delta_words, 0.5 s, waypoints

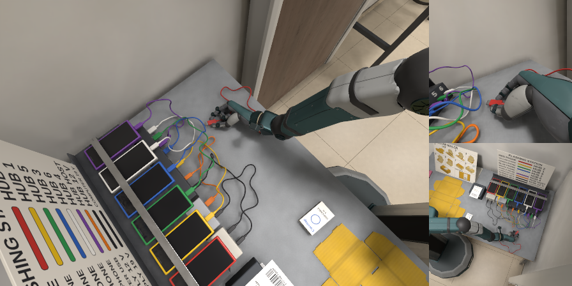R -38 709 309, -85 47 -24, -27 0 96, 3, tips 17 34 124, 16 59 124, 7 45 64. Base. Camera 719, -5 95 31, 100 5 0

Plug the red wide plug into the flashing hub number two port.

R up 23 tipright 1 close 3t499507498i500496499m500500499 B499500500
